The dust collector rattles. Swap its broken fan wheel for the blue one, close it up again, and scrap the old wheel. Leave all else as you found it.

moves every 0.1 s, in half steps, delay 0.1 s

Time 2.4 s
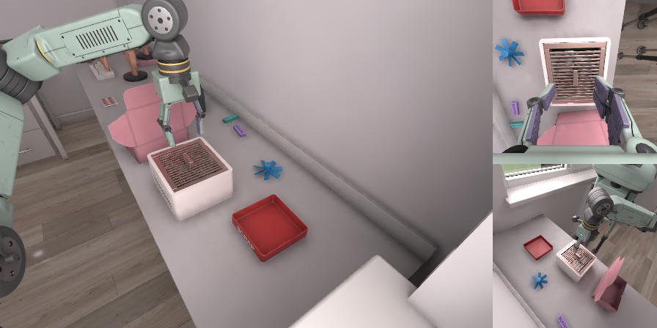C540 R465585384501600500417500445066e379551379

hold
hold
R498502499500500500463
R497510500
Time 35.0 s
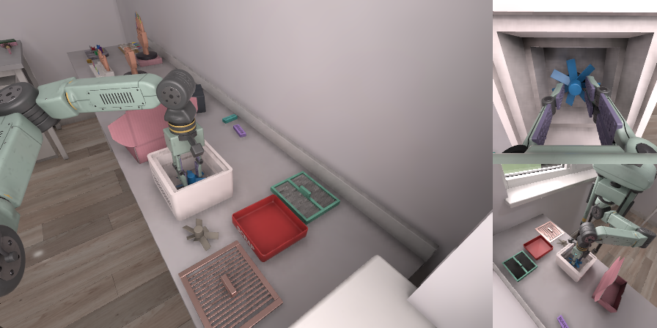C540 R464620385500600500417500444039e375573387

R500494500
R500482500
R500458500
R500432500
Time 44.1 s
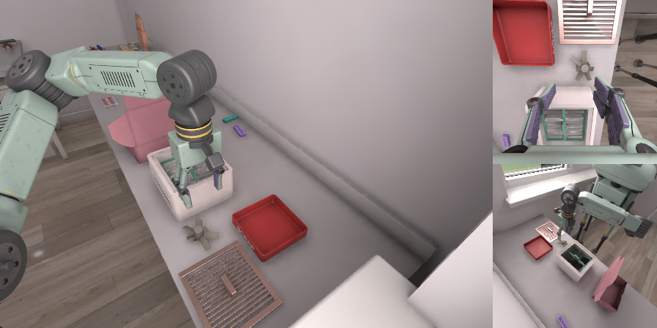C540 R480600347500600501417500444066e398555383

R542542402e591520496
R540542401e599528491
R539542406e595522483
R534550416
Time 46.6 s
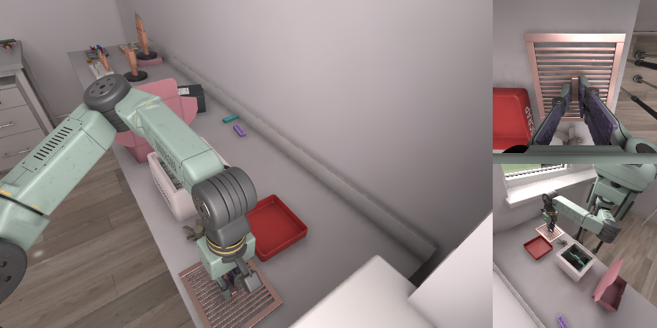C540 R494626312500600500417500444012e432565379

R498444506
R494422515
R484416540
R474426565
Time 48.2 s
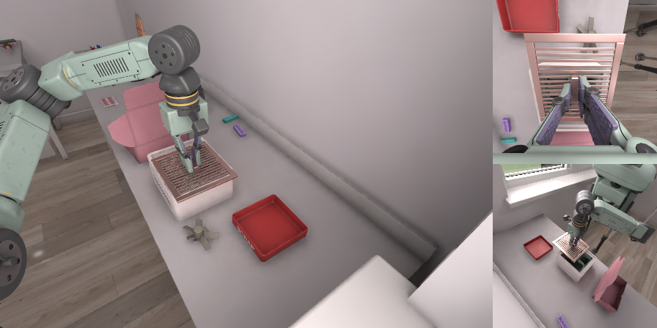C540 R469595372500600499417499444011e384563385

R477524557
R490534525
R498532506
R500520500
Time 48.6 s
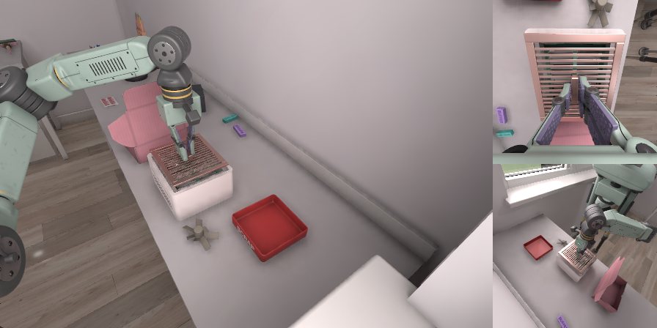C540 R464600385500600500417500444011e377564385

R500516500
R501514498
R501512498
hold
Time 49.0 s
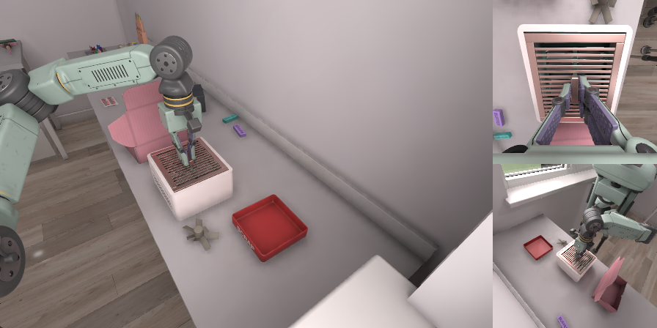C540 R464603385499600501418500443011e377565385

hold
R500502500
R500496500
R500490500
R500486500
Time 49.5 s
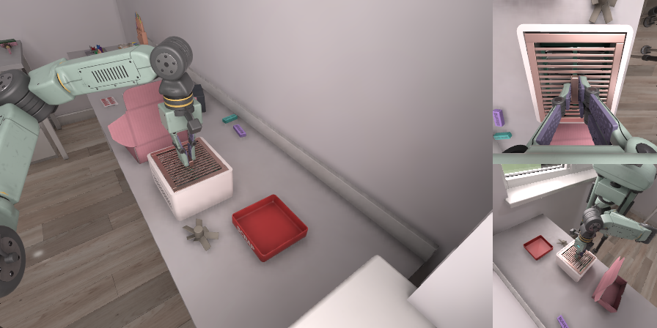C540 R464603385499600501417500444011e377566385

R501488498
R501496498
R501504498
R501510498
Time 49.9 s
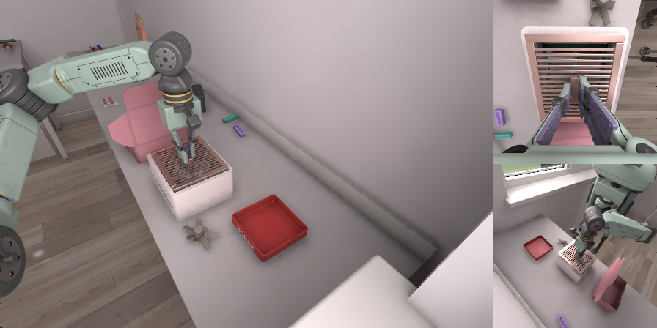C540 R464602385500600500417500444011e377565385

R500514500
R500514500
hold
hold
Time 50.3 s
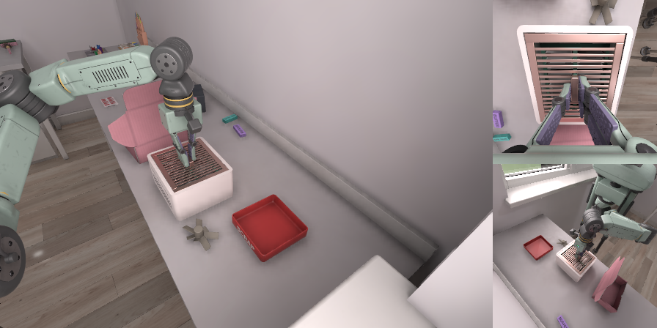C540 R464604385500600500417500444011e377566385

hold
R500502500502500501518
hold
R500502500
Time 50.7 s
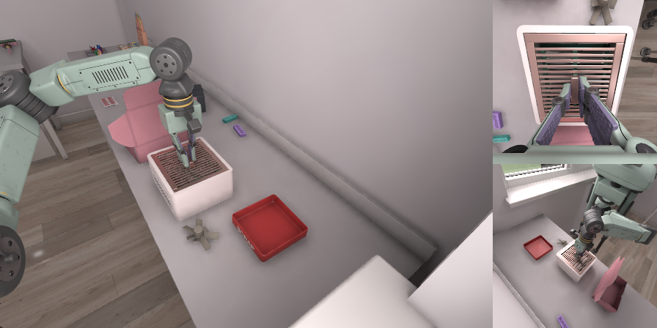C540 R464604385500600499417500444013e377567385

hold
hold
hold
R500492500
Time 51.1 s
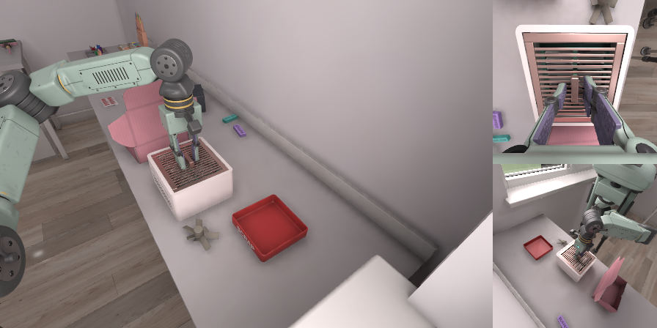C540 R464605384500600500417500444029e377567385

R501480498
R504470483500500500537
R511464456
R519470428
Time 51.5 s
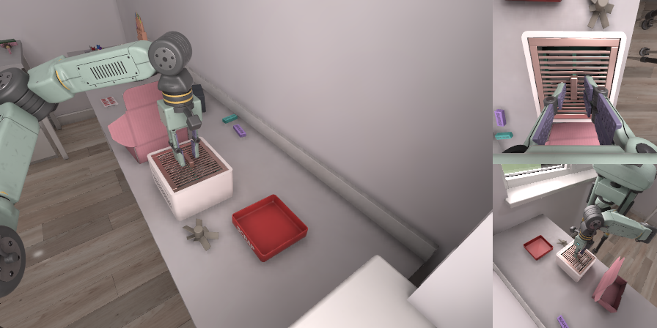C540 R465600382500600500418500443034e378565385

R525484405
R527500395
R530508391
R527526399
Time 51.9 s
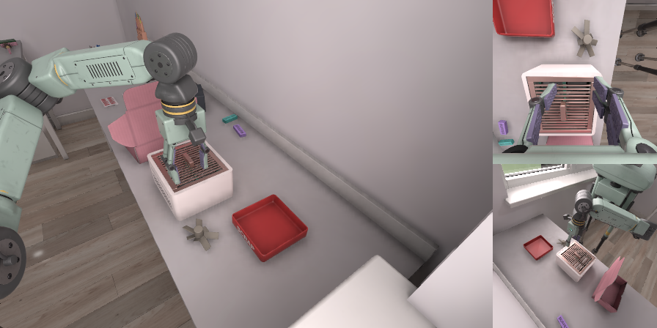C540 R470597362500600500417500444066e384559384

R523552411
R517576434
R511586456
R507576476
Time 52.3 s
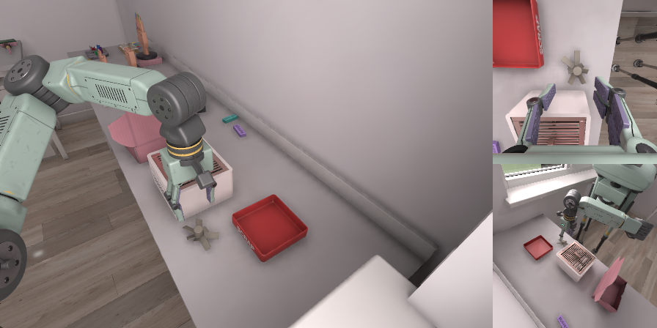C540 R474609346499600501417500444066e393558384

R504554488
R502530497
hold
hold
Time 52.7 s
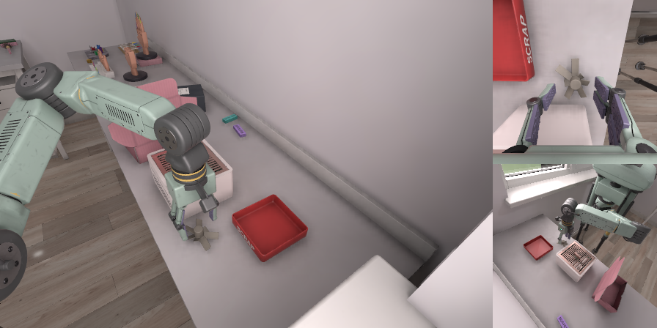C540 R475619344500600500417500443066e395562386

hold
R498510499500500500460
R498522499500500500460
R498526499500500500460
R500522500500500500460
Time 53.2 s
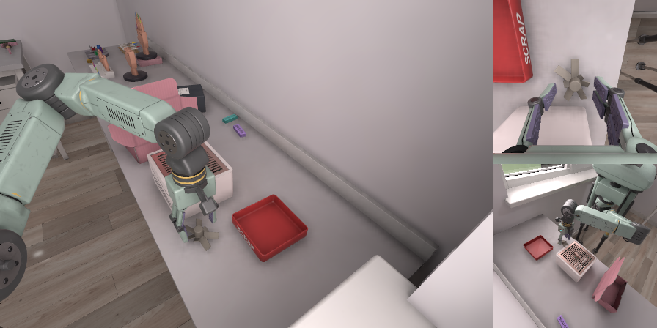C540 R475621343500600500417500444061e395563386

R500514500500500500460
R500506500500500500460
R500500500500500500464
hold
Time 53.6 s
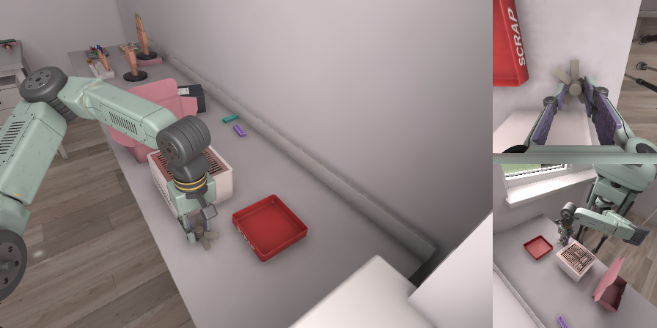C540 R475624344500600500417500444027e396564387

hold
hold
R500490500
R500474500
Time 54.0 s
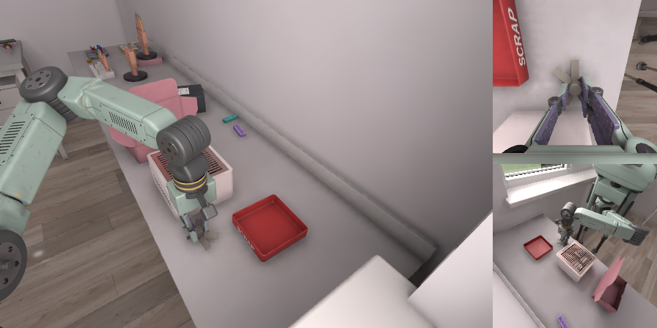C540 R475624344500600500417500444020e396564387

R500450500
R507434500
R534438504
R565454509e562492495
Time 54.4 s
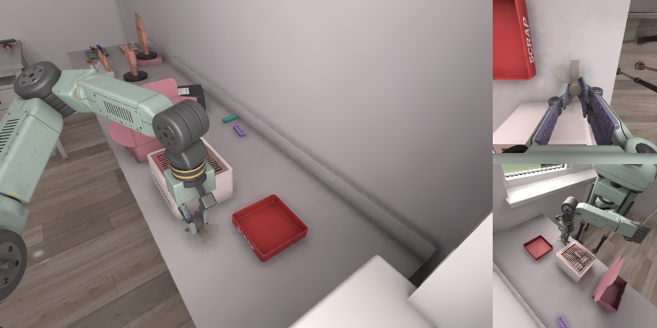C540 R475615344500600500418500443020e395560385

R590476514e589516499
R599498516e591520496
R602506515
R603506516
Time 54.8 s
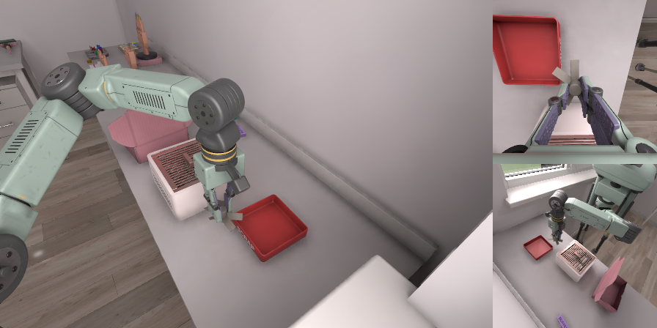C540 R492609346499600499417498444020e411561384

R595508515
R581508513
R558504509
R537502506
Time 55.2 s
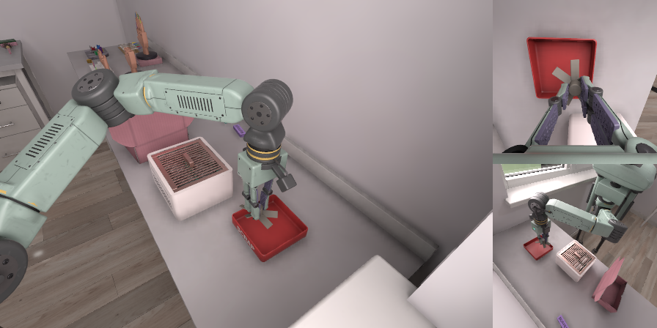C540 R511610349499600499417498444020e428563380

R518502503
hold
hold
hold
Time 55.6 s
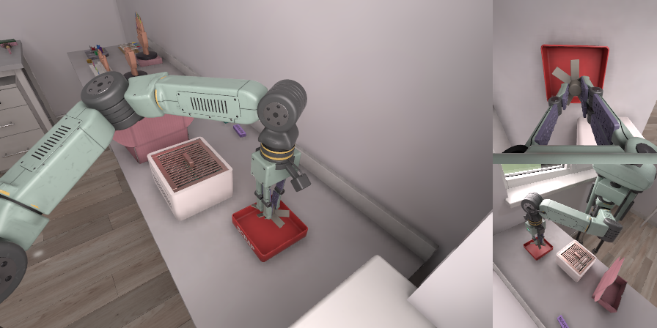C540 R516611350499600500417499444020e432563378

R502508501
R502518501
R500534500
R500544500
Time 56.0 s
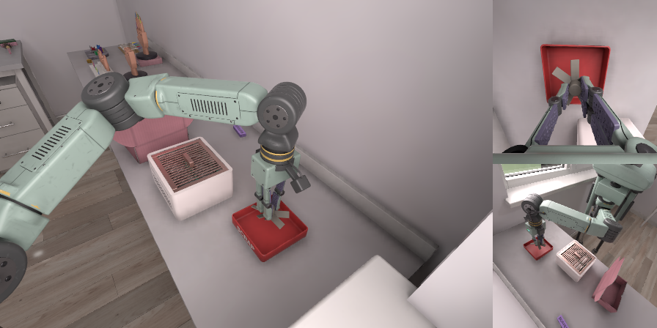C540 R516612350499600500417499444020e432564379

R500544500
R500538500
R500526500
R498518499
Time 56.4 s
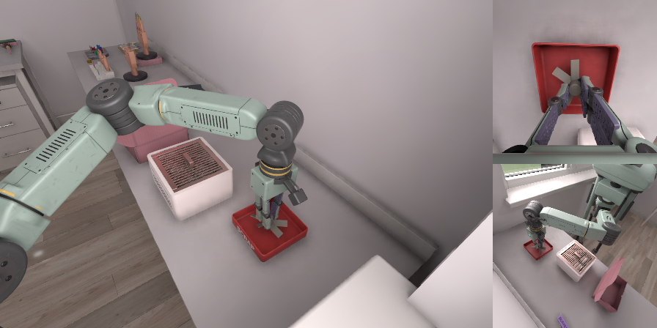C540 R516621350499600500417500444020e432568380

R498510499
R500504500500500500518
hold
hold
